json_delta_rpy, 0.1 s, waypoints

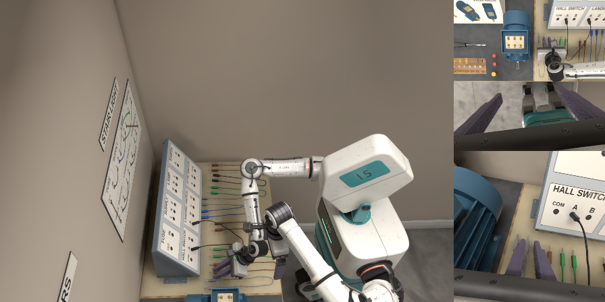R 546 -53 875, 63 -8 -77, -12 -99 0, 20. L 366 74 1229, 0 0 -100, 0 -100 0, 128. Base. Camera 580 608 2427, -9 -64 -76, -99 17 -2

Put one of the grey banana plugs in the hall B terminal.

{"right": {"position": {"x": 4.3, "y": 3.0, "z": -11.0}, "rotation": {"roll": -0.1, "pitch": -0.7, "yaw": 0.4}}, "left": {"position": {"x": -0.2, "y": 0.0, "z": -0.1}}}
